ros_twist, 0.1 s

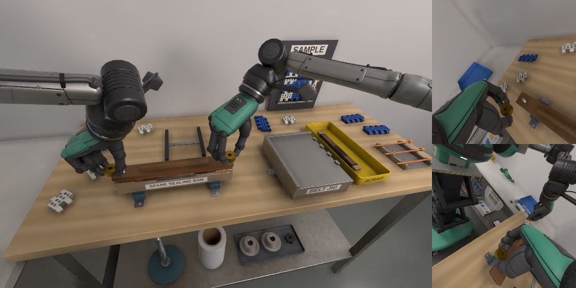R 472 -123 988, -1 0 -100, -37 93 1, 21, tips 15 26 124, 23 63 125, 7 63 125, -10 41 57, -22 41 52. L 474 135 986, 1 0 -100, -45 -89 0, 22, tips 15 -26 124, 24 -63 125, 6 -63 125, -10 -41 57, -22 -41 52. Base. Head -12 31. Camera 149 -18 1294, 76 -17 -63, -20 -98 3

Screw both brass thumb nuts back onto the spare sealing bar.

right_twist: {linear: {x: 0.100, y: 0.003, z: 0.013}, angular: {x: 0.00, y: 0.00, z: 0.00}}
right_gripper: {position: 0.006}
right_thumb: {thumb_x: 0.000, thumb_y: 0.000, thumb_z: 0.000}
right_index: {index_x: 0.000, index_y: 0.000, index_z: 0.000}
right_middle: {middle_x: 0.000, middle_y: 0.000, middle_z: 0.000}
right_ring: {ring_x: 0.002, ring_y: 0.011, ring_z: -0.005}
right_little: {little_x: 0.000, little_y: 0.000, little_z: 0.000}
left_twist: {linear: {x: 0.103, y: -0.008, z: 0.013}, angular: {x: -0.01, y: -0.02, z: 0.29}}
left_gripper: {position: 0.007}
left_thumb: {thumb_x: 0.000, thumb_y: 0.000, thumb_z: 0.000}
left_index: {index_x: 0.000, index_y: 0.000, index_z: 0.000}
left_middle: {middle_x: 0.000, middle_y: 0.000, middle_z: 0.000}
left_ring: {ring_x: 0.000, ring_y: 0.000, ring_z: 0.000}
left_little: {little_x: 0.000, little_y: 0.000, little_z: 0.000}
cmd_vel: {linear: {x: 0.000, y: 0.000}, angular: {z: 0.00}}
head: {pan: 0.00, tilt: 0.00}
